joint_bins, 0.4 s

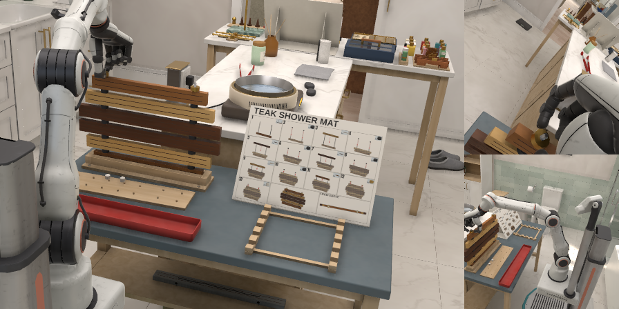R joints -20 16 67 -34 73 2, 697 208 312, 0 0 -100, 100 0 0, 16, tips 18 40 155, 32 91 157, 9 63 99, -14 59 88, -30 58 80. Torso joints 284. Base. Camera -881 -625 856, 88 23 -41, 28 -96 7

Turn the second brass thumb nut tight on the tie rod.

128 128 128 128 128 128 0 129 138 126 128 119 126 128 128 128 128 128 128 128 128 128 128 128 128 128
